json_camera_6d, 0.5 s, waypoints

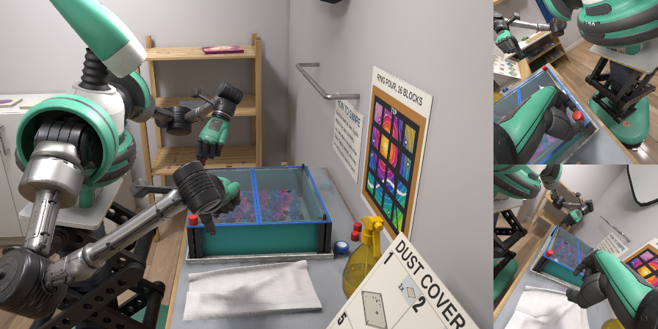R -66 112 819, 6 75 65, 12 -66 74, 17, tips 14 25 124, 15 69 125, 6 43 74, -10 40 66, -21 39 60. L -135 -11 1242, -24 86 44, 23 -39 89, 6, tips 15 -33 124, 15 -62 125, 6 -45 62, -10 -42 56, -22 -42 51. Base. Camera 613, -2 -92 -39
{"right": {"position": [-0.066, 0.112, 0.819], "rotation": [-0.991, -0.036, 0.128, 0.120, -0.656, 0.745], "gripper": 0.017, "thumb": [0.014, 0.025, 0.124], "index": [0.015, 0.069, 0.125], "middle": [0.006, 0.043, 0.074], "ring": [-0.010, 0.040, 0.066], "little": [-0.021, 0.039, 0.060]}, "left": {"position": [-0.135, -0.011, 1.242], "rotation": [-0.943, -0.314, 0.107, 0.232, -0.392, 0.891], "gripper": 0.006, "thumb": [0.015, -0.033, 0.124], "index": [0.015, -0.062, 0.125], "middle": [0.006, -0.045, 0.062], "ring": [-0.010, -0.042, 0.056], "little": [-0.022, -0.042, 0.051]}, "base": [0.000, 0.000, 0.000]}

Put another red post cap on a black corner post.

{"right": {"position": [-0.066, 0.112, 0.819], "rotation": [-0.991, -0.036, 0.128, 0.120, -0.656, 0.745], "gripper": 0.016, "thumb": [0.015, 0.025, 0.124], "index": [0.015, 0.070, 0.125], "middle": [0.006, 0.043, 0.074], "ring": [-0.010, 0.040, 0.066], "little": [-0.021, 0.039, 0.060]}, "left": {"position": [-0.135, -0.003, 1.246], "rotation": [-0.943, -0.316, 0.103, 0.228, -0.391, 0.892], "gripper": 0.000, "thumb": [0.016, -0.048, 0.118], "index": [0.018, -0.047, 0.120], "middle": [0.006, -0.045, 0.062], "ring": [-0.010, -0.042, 0.056], "little": [-0.021, -0.042, 0.051]}, "base": [0.000, 0.000, 0.000]}
